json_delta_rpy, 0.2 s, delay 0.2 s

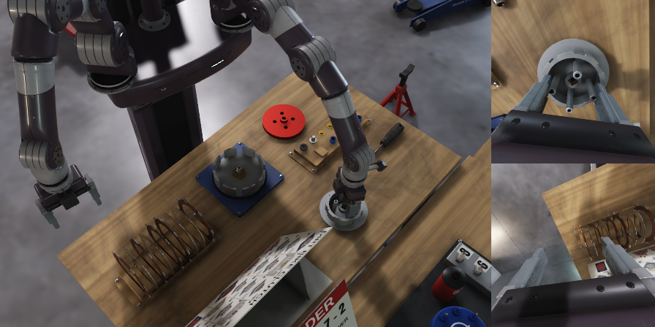R 324 -433 1166, 0 0 -100, 0 100 0, 94. L 571 217 904, 0 0 -100, 93 -37 0, 73. Base. Camera 1029 -420 2173, -48 31 -82, 57 82 -2

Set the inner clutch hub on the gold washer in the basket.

{"left": {"position": {"x": -0.1, "y": -0.6, "z": 39.8}, "grip": 0.64}}
